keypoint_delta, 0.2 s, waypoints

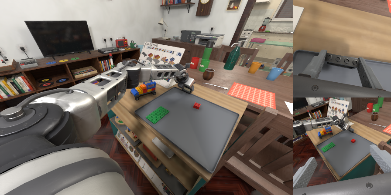R 309 47 25, -17 38 91, 98 -4 21, 110. L 275 365 619, 52 73 45, 65 0 -76, 63. Base. Head 46 36. Camera 428, 0 59 81, 100 0 0

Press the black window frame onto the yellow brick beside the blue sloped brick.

R500500500 L493457500494501506510502490 B500500500
